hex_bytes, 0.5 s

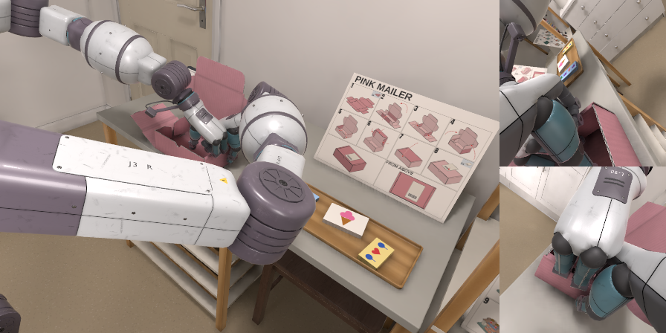R -21 610 849, 2 100 1, -78 1 62, 8, tips 20 44 152, 29 72 154, 5 72 152. L -53 591 821, 18 96 21, -83 3 56, 50, tips 23 29 146, 28 -37 94, 8 -46 86. Base. Camera 641, 5 60 80, 100 -9 0

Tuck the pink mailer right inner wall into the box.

7FD7F67F5800800800A3080F72980E80192C80580A91A82381480382A80080080094D800800800800800800800800800800800800
